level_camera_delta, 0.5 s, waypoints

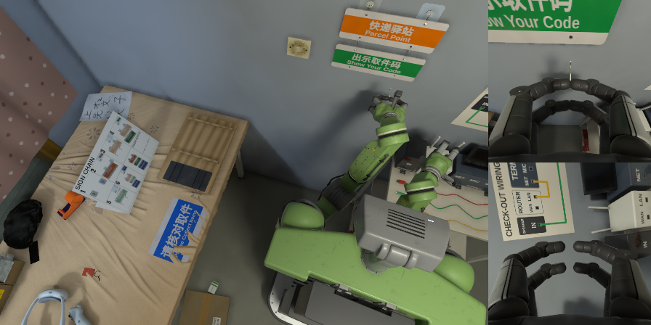R 645 988 492, 64 30 71, -20 95 -22, 10, tips 18 -13 131, 18 13 130, -18 13 130, -18 -13 130. L 447 908 648, 28 50 82, 95 0 -33, 0, tips 18 7 130, 18 -6 131, -18 -6 130, -18 6 130. Base. Camera 1416, -6 90 43, 100 7 0

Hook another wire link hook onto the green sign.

R500500500500500500501t500500500i500500500m500500500r500500500 L512483534454499515500t500496497i500506497m500507496r500493496 B500500500
